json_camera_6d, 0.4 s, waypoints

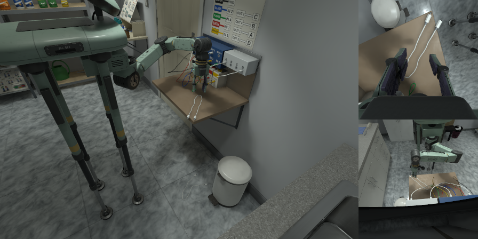R 118 -183 1082, -1 81 58, -99 8 -14, 48. Base. Camera 1495, 2 -78 -63
{"arm": {"position": [0.118, -0.183, 1.082], "rotation": [0.159, 0.578, -0.800, -0.987, 0.081, -0.137], "gripper": 0.048}, "base": [0.000, 0.000, 0.000]}

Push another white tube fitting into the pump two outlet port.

{"arm": {"position": [0.063, -0.081, 1.083], "rotation": [-0.329, 0.537, -0.777, -0.943, -0.231, 0.239], "gripper": 0.048}, "base": [0.000, 0.000, 0.000]}
